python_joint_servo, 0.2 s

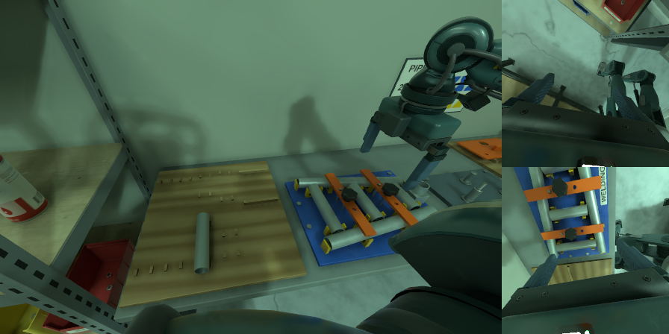R joints 60 102 -38 125 -72 104 128, 279 -415 228, 1 0 -100, -98 18 -1, 110. L joints 107 117 -85 139 -80 109 -152, 201 421 175, 0 0 -100, 8 -100 0, 110. Torso joints 362. Base. Head -24 40. Camera 107 -34 480, 70 -31 -64, -41 -91 0
right.servo_j([1.040, 1.779, -0.668, 2.185, -1.263, 1.809, 2.242])
right.gripper.move(0.110)
left.servo_j([1.866, 2.036, -1.488, 2.423, -1.396, 1.899, -2.651])
left.gripper.move(0.110)
torso.move(0.362)
base.move(0.000, 0.000, 0.000)
head.move(-0.417, 0.698)

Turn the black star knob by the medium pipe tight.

finish()
